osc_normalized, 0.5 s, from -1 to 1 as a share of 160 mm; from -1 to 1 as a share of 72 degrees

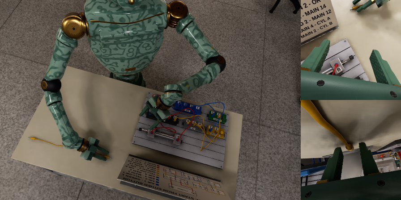R 568 -219 838, 43 71 -56, -85 52 1, 30. L 496 9 1072, 21 -54 -82, -93 -37 1, 72. Base. Camera 830 -143 2083, -39 17 -90, 23 97 9

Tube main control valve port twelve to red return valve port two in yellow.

[0.004, -0.001, -0.005, 0.001, 0.000, 0.003, 1.00, 0.000, 0.000, 0.000, 0.000, 0.000, 0.000, -0.31, 0.000, 0.000, 0.000]
